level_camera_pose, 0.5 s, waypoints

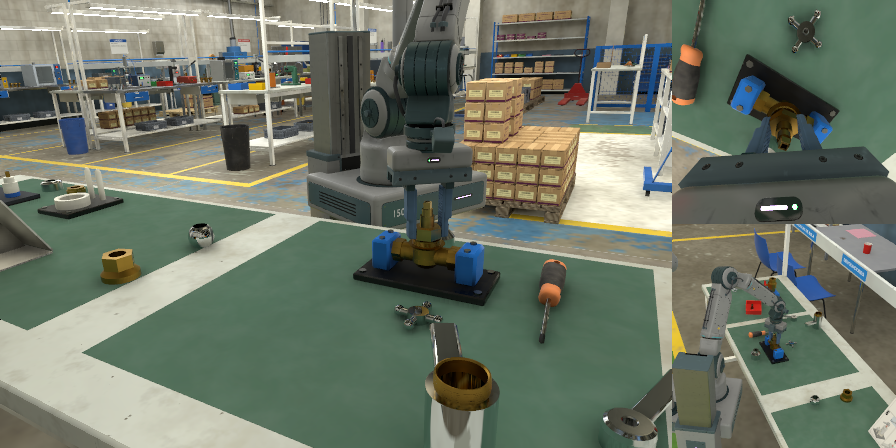R 125 242 683, 0 100 0, -99 0 -10, 36. Base. Camera 325, -1 32 95, 100 4 0
R531561421500600500401500490036 B500500500

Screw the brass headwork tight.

R531561421500600500401500511000
